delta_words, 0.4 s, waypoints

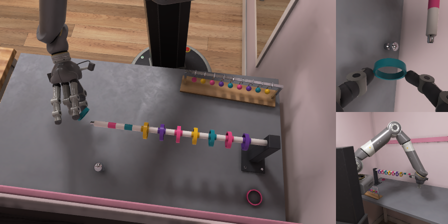R -319 824 344, 24 56 -79, -3 -81 -59, 51, tips 0 -42 176, 30 110 169, 0 32 178, -30 106 170. Base. Camera 1784, 0 92 38, 100 0 0

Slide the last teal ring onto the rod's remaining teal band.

R right 8 up 32 near 38 tipnear 16 ccw 22 tipright 11 close 15t500504499i500504497m500495499r500500500 B500500500
